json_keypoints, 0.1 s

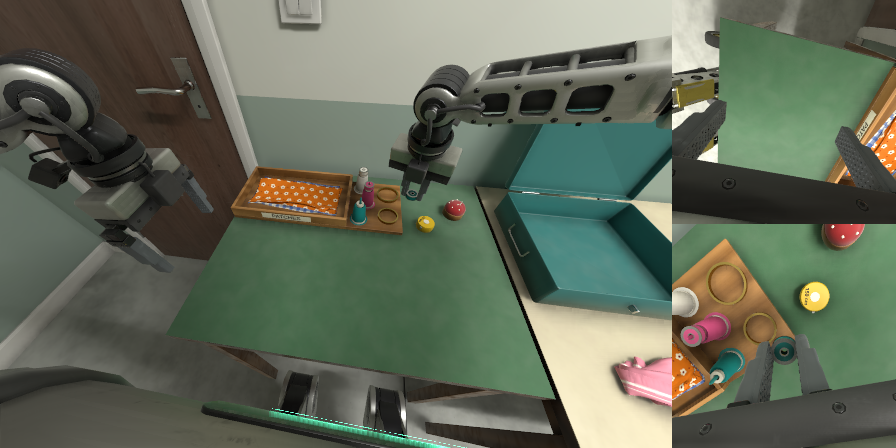R 507 -99 910, 18 -8 -98, -37 -93 0, 23. L 301 287 950, 0 -10 -99, 100 1 0, 110. Base. Head 9 50. Camera 116 12 1238, 64 10 -76, 15 -99 0
{"right": {"points": [485.2, -89.8, 1027.2, 515.2, -78.9, 909.5, 499.2, -119.3, 909.7]}, "left": {"points": [300.3, 299.6, 1069.7, 365.7, 287.9, 950.5, 235.7, 286.5, 950.2]}, "base": [0.0, 0.0, 0.000], "head": [0.151, 0.870]}

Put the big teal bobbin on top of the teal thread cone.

{"right": {"points": [488.3, -40.1, 1026.2, 517.9, -30.7, 908.6, 503.4, -67.3, 908.6]}, "left": {"points": [300.4, 299.6, 1069.7, 365.8, 287.8, 950.5, 235.8, 286.4, 950.2]}, "base": [-0.2, 0.0, 0.000]}
